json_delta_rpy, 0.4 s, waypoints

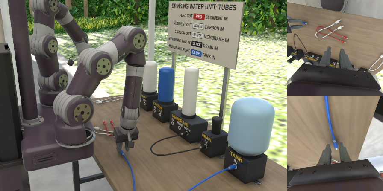R 289 -45 36, 1 39 -92, -100 5 0, 28. L 274 276 251, 22 -21 -95, 4 98 -21, 29. Base. Camera -117 -1023 636, 43 84 -32, 89 -45 2

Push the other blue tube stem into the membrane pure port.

{"right": {"position": {"x": -0.1, "y": -0.8, "z": -22.7}, "rotation": {"roll": 0.6, "pitch": -0.2, "yaw": 0.1}}, "base": {"forward": 0.1, "left": 0.0, "turn_left": 0.0}}
